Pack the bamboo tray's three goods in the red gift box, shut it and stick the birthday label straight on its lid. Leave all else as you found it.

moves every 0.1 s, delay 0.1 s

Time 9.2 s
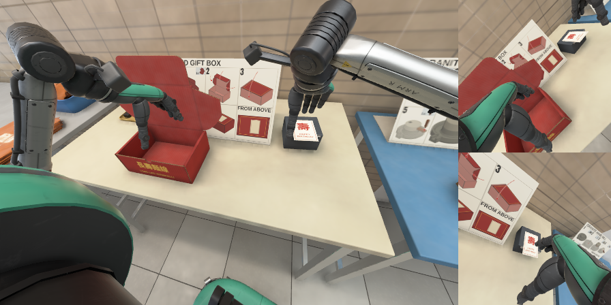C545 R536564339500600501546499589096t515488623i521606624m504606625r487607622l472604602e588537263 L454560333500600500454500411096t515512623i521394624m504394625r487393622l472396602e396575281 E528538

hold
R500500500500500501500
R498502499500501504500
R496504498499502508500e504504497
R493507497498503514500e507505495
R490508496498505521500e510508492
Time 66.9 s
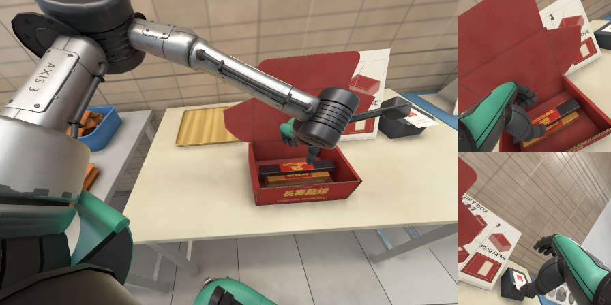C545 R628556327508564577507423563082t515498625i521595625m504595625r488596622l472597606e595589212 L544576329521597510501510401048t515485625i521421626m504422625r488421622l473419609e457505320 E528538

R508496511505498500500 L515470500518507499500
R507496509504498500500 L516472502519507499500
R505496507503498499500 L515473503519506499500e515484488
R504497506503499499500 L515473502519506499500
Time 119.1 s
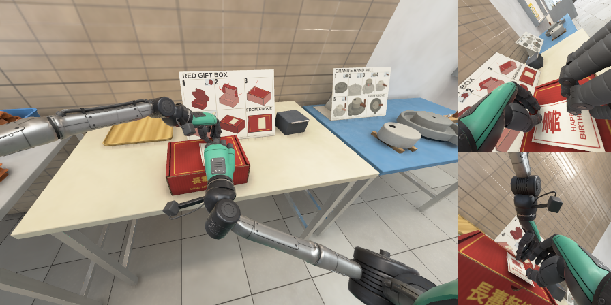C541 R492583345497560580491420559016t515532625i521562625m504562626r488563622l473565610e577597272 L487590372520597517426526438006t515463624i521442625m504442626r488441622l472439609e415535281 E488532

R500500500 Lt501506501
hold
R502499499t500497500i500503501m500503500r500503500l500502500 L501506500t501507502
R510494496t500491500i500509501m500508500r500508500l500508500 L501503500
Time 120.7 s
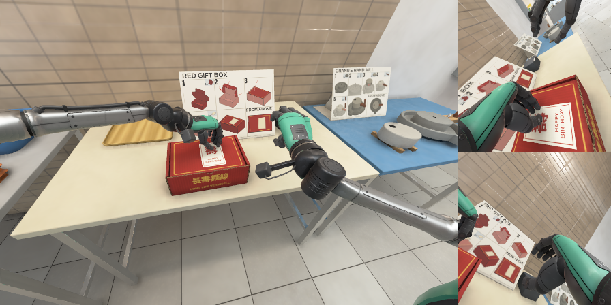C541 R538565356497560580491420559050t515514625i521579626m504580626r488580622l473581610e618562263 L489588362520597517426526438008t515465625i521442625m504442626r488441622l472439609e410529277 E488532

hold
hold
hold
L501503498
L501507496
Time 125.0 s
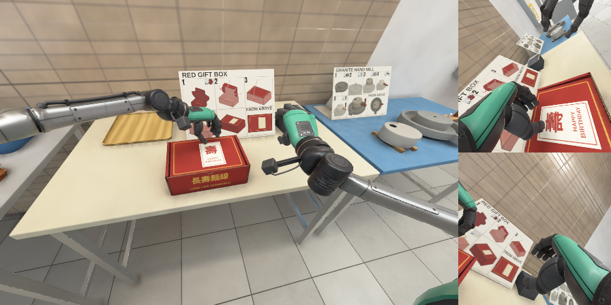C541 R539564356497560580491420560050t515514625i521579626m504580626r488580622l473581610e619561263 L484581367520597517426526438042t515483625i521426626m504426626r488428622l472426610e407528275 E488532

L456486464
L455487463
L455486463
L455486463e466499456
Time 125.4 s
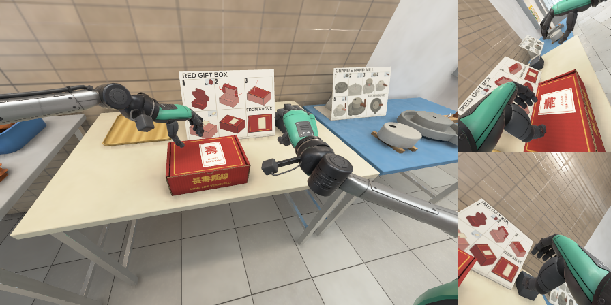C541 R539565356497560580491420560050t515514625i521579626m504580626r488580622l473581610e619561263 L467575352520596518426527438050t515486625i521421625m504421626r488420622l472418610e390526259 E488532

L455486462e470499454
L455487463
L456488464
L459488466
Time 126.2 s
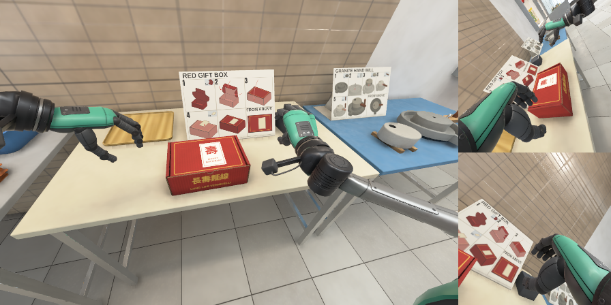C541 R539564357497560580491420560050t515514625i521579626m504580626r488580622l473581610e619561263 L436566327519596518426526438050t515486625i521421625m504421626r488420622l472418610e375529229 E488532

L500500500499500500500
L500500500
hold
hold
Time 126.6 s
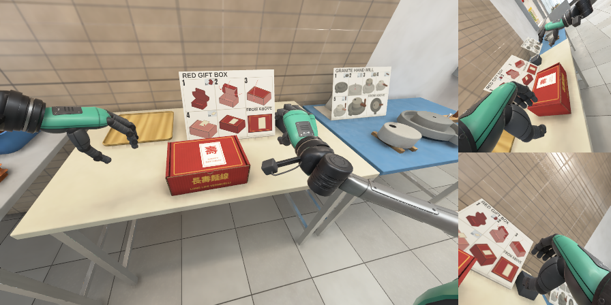C541 R539565356497560580491420560050t515514625i521579626m504580626r488580622l473581610e619561263 L436566326519597517426526438050t515486625i521421625m504421626r488420622l472418610e375529229 E488532

hold
hold
hold
L500500500
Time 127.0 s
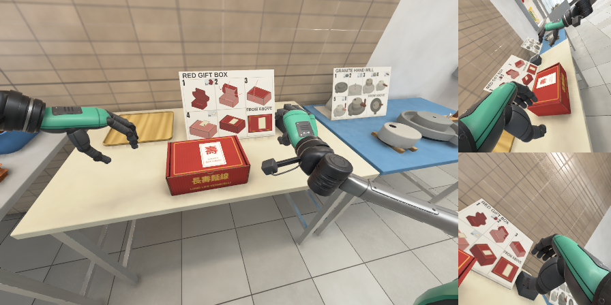C541 R539565356497560580491420560050t515514625i521579626m504580626r488580622l473581610e619561263 L436566326519597517426526438050t515486625i521421625m504421626r488420622l472418610e375529229 E488532

hold
hold
hold
hold
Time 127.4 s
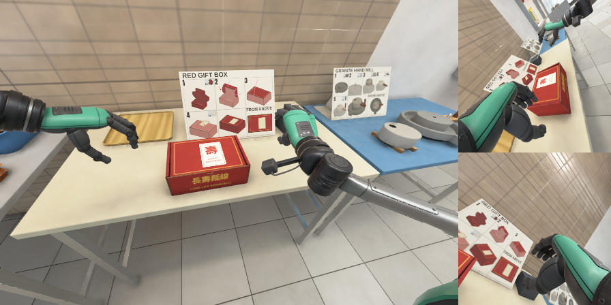C541 R539565357497560580491420560050t515514625i521579626m504580626r488580622l473581610e619561263 L436566326519597517426526438050t515486625i521421625m504421626r488420622l472418610e375529229 E488532

done
